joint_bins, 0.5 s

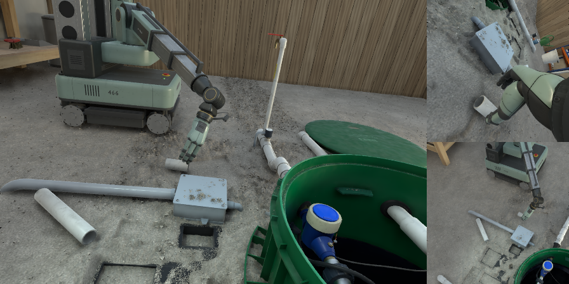R joints 50 69 148 148 142 67 -129, 393 -572 87, -38 18 -91, -11 -98 -15, 76, tips 15 2 125, 21 92 126, 4 92 125, -12 93 122. Torso joints 34. Camera 415 -1422 530, 7 91 -41, 99 -3 11

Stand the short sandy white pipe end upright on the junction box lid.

130 121 127 127 129 121 130 181 128 131 129 128 126 128 128 124 128 128 124 128 128
